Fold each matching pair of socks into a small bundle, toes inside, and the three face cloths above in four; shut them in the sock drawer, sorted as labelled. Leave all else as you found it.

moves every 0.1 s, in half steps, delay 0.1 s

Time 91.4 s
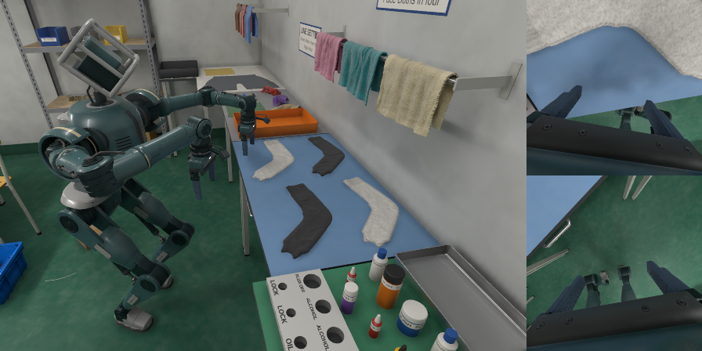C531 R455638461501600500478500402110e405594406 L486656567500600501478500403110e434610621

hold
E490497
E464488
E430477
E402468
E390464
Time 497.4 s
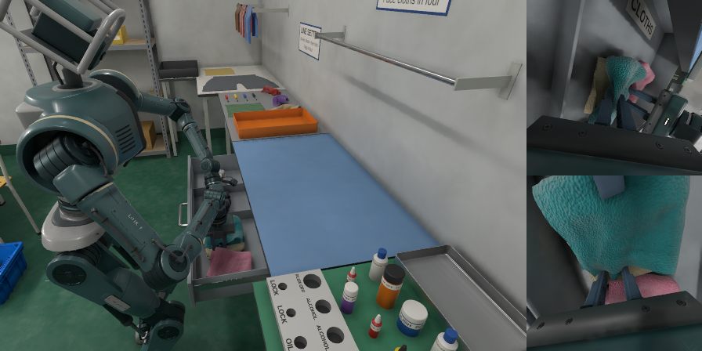C531 R465692446499600505598500522027e448633370 L463684472524568431523427436010e412606561

hold
R500502500500500500497
hold
R500500500500500500497
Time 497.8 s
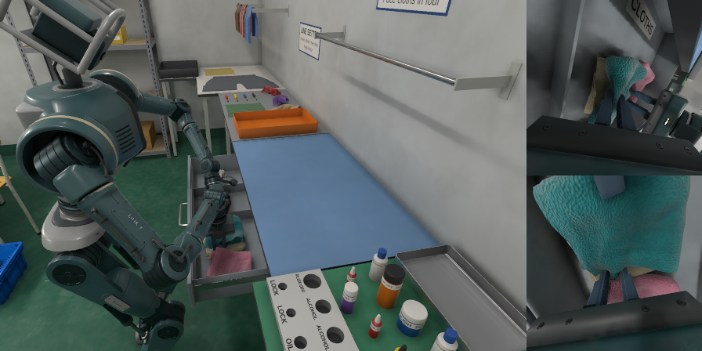C531 R465692445499600505598500522021e448633370 L463684472524568431523427436010e412606561

hold
R500500500500500500497
hold
R502500500500500500497
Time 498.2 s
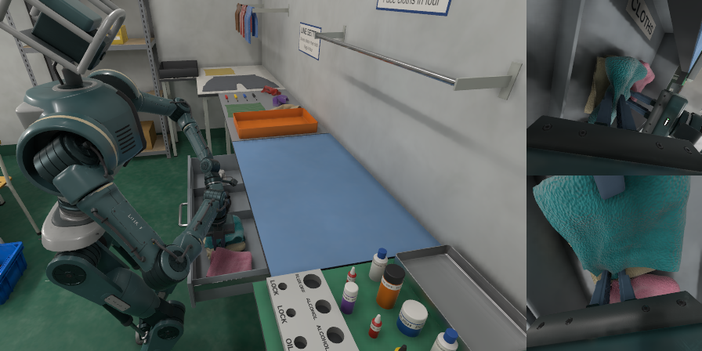C531 R465692445499600505598500522015e448633370 L463684472524568431523427436010e412606561

hold
R500500500500500500497
hold
hold
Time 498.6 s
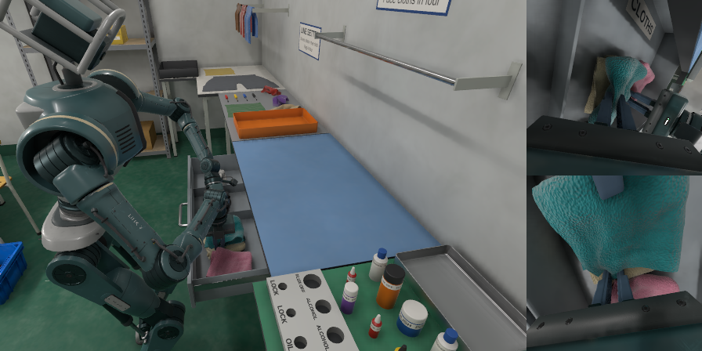C531 R465692446499600505598500522011e448633370 L463684472524568431523427436010e412606561

hold
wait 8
R500496500
R498490502
R494488501 L500500498
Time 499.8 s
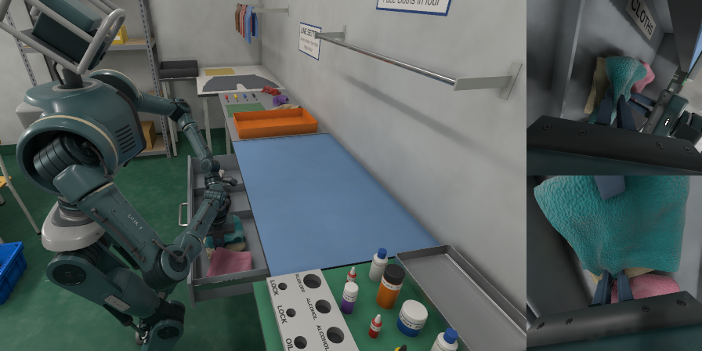C531 R465691445499600505598500522011e448633370 L463684472524568431523427436010e412606561

R492490500
R488494497500500498497 L501498496
R486496497 L501498496
R484496496 L501500496
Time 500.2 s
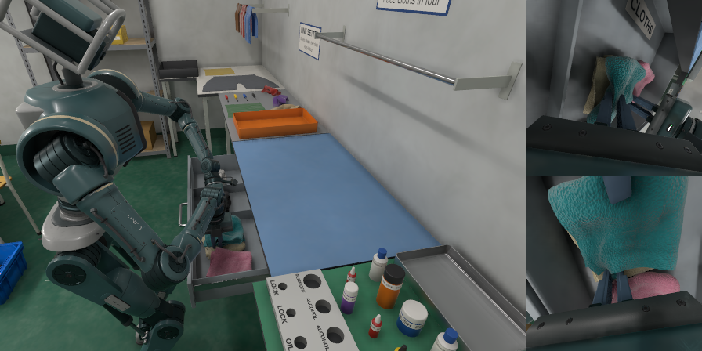C531 R463689445499600505598499522009e448633370 L463684471524568431523427436010e413606561

R488498499 L501500496
R492500498
hold
hold
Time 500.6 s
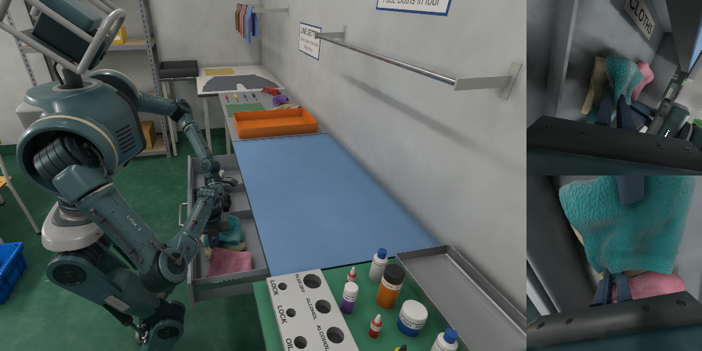C531 R461689445500600505598499522009e447633369 L463684471524568431523427436010e413606560

hold
R496500499500502502500
R492500498500506502500 L500502498
R486500499500508500500 L501502496
R484498498500508500500 L501500494
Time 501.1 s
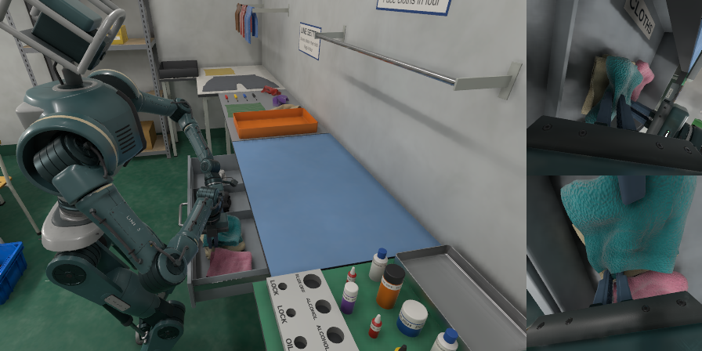C531 R460689445499600505598500519009e446633368 L463684470524568431523427436010e413606560

R482498496500508500500 L501498494
R484500496500510500500 L501500494
R482500496500510500500 L501500494
R484500496500510500500 L501500494
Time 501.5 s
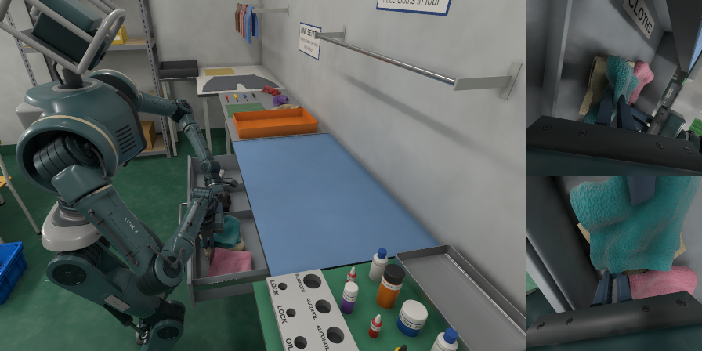C531 R456689444499600505599500513009e444634367 L464684469524568431523427436010e414606560

R486500497500508500500 L501500494
R490500498
R494500499500502502500 L500500498
hold
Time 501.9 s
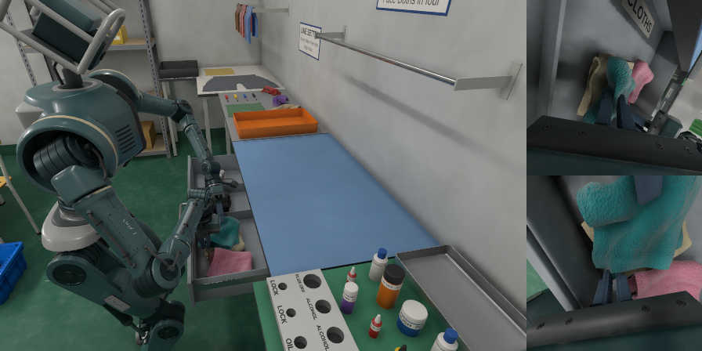C531 R454689444499600505600500508009e443635367 L464684468524568431523427436010e415606559

hold
hold
R504500501500500498524
R506500501
R510500500500498500500
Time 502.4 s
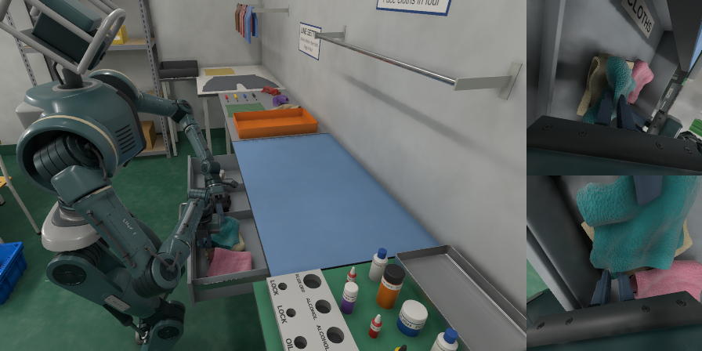C531 R454689444499600505600500508018e443635367 L464684468524568431523427436010e415606559

R512500501500496500500
R512500503
R508500502
hold
